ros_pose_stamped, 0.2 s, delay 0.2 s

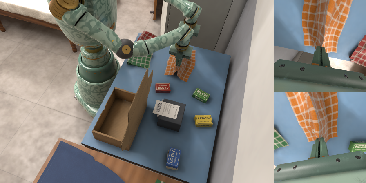R 559 -68 86, 2 -1 -100, 100 -2 2, 2. L 560 108 86, 2 0 -100, -100 -1 -2, 2. Base. Camera 638 -946 1063, -19 53 -83, 94 34 0
right_pose: {position: {x: 0.5595, y: -0.0681, z: 0.0864}, orientation: {x: 0.715, y: 0.699, z: 0.002, w: 0.010}}
right_gripper: {position: 0.0023}
left_pose: {position: {x: 0.5603, y: 0.1076, z: 0.0863}, orientation: {x: -0.710, y: 0.705, z: -0.007, w: 0.004}}
left_gripper: {position: 0.0022}
base: {forward: 0.0000, left: 0.0000, turn_left: 0.000}

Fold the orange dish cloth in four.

right_pose: {position: {x: 0.5778, y: -0.0634, z: 0.1328}, orientation: {x: 0.711, y: 0.701, z: 0.034, w: 0.039}}
right_gripper: {position: 0.0036}
left_pose: {position: {x: 0.5762, y: 0.1126, z: 0.1321}, orientation: {x: -0.703, y: 0.709, z: -0.040, w: 0.035}}
left_gripper: {position: 0.0031}
base: {forward: -0.0001, left: 0.0001, turn_left: 0.000}
